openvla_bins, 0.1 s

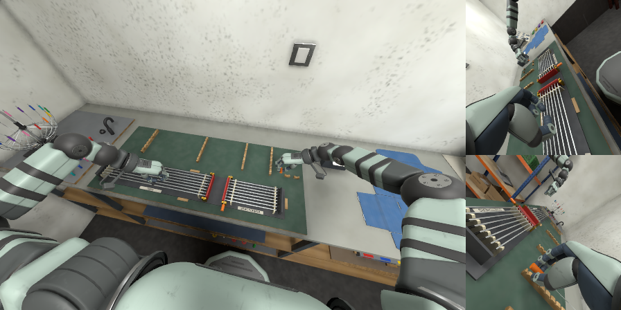R 222 66 712, -24 56 79, -95 -31 -7, 8, tips 12 28 105, 20 48 106, 5 49 105, -8 35 50. L -283 99 602, 1 62 78, -98 17 -12, 3, tips 14 -28 91, 15 -51 92, 5 -37 62, -8 -34 55. Base. Head 12 52. Camera 692, 0 -62 -79

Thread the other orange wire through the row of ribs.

113 133 124 129 131 127 0 128 128 128 128 128 128 128 128 128 128 128 128 128 128 128 128 128 128 10 128 128 128 128 128 128 128 128 128 128 128 128 128 128 128 128 128
